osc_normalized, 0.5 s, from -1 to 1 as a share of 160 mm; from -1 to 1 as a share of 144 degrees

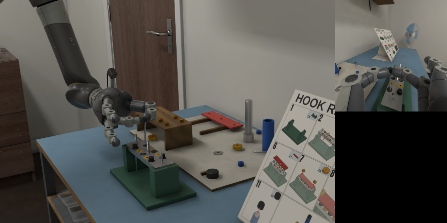R 506 -132 157, 19 -98 -10, -98 -19 0, 5, tips 0 -17 158, 30 95 176, 0 12 161, -30 95 176. Base. Camera -24 -1138 540, 49 82 -31, 85 -53 -5

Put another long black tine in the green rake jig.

[0.002, -0.014, -0.039, 0.000, 0.000, 0.000, 1.00, 0.000, 0.000, 0.000, 0.000, 0.000, 0.000, 0.000, 0.000, 0.000, 0.000, 0.000, 0.000, 0.000, 0.000, 0.000]
